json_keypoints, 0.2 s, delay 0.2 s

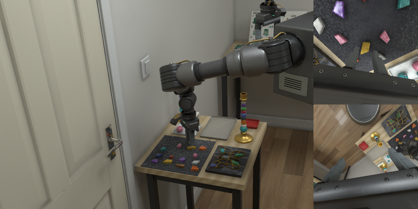R 316 -32 484, 0 0 -100, 0 100 0, 110. L 500 286 43, 0 0 -100, 94 -33 0, 34. Camera -698 1339 989, 73 -54 -42, -62 -78 -9
{"right": {"points": [315.7, -31.7, 604.3, 315.6, -96.7, 484.3, 315.7, 33.3, 484.3]}, "left": {"points": [499.8, 285.5, 163.2, 525.2, 276.7, 43.2, 474.2, 294.5, 43.2]}}

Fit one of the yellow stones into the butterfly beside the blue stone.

{"right": {"points": [315.3, -31.8, 604.4, 315.1, -96.8, 484.4, 315.4, 33.2, 484.4]}, "left": {"points": [500.0, 285.7, 138.2, 525.4, 276.9, 18.1, 474.5, 294.7, 18.2]}}
